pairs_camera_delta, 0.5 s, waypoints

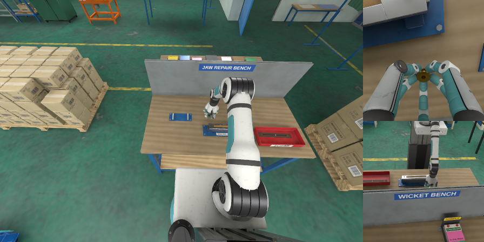R 239 -47 1113, 0 56 83, -40 -76 51, 24, tips 0 -20 146, 19 -6 146, 12 17 146, -12 16 146, -19 -6 146. Base. Camera 944, 0 -56 -83

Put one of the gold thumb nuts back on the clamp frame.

position x=+0 y=-30 z=-64 rotation rx=+0.1 ry=-30.9 rz=-45.9 grip=-15 thumb thumb_x=+0 thumb_y=+9 thumb_z=-5 index index_x=-11 index_y=+3 index_z=-6 middle middle_x=-8 middle_y=-11 middle_z=-7 ring ring_x=+8 ring_y=-11 ring_z=-6 little little_x=+12 little_y=+5 little_z=-7 | base forward=+0 left=+0 turn_left=+0.0
